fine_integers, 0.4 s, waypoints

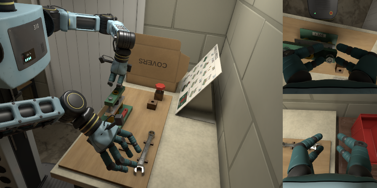R 530 -288 992, 76 -9 -65, -12 -99 0, 35, tips 19 -25 131, 19 26 131, -19 26 131, -19 -25 131. L 407 101 993, -17 0 -99, 1 100 0, 25, tips 19 21 109, 19 -20 109, -19 -20 109, -19 20 109. Base. Camera 563 -669 1443, -4 85 -52, 99 9 7
52968,-28828,99197,28069,-1660,12986,3473,1854,-2529,13105,1857,2564,13126,-1857,2602,13139,-1857,-2541,13125,40654,10089,99295,-206,-29706,-7,2489,1857,2059,10896,1857,-2050,10926,-1857,-2046,10885,-1857,2045,10913,0,0,0

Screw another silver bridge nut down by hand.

52962,-28813,99201,28067,-1655,12976,3515,1854,-2588,13147,1857,2676,13146,-1857,2671,13158,-1857,-2530,13131,40685,10127,99317,-779,-29683,-66,1228,1857,1337,10899,1857,-1361,10925,-1857,-1358,10884,-1857,1361,10917,2,2,-1
